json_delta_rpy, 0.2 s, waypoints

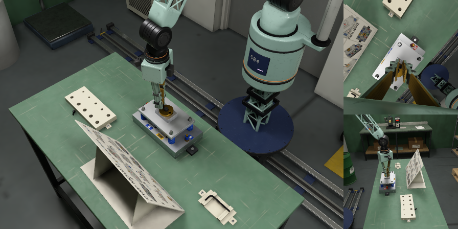R 766 -35 154, -1 0 -100, -88 -47 1, 11. Base. Camera 1390 741 1198, -44 -50 -75, -74 67 -1

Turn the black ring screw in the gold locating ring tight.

{"arm": {"position": {"x": -4.3, "y": -1.2, "z": 0.0}, "rotation": {"roll": 0.0, "pitch": 0.0, "yaw": -21.3}, "grip": 0.00}, "base": {"forward": 0.0, "left": -0.1, "turn_left": 0.0}}
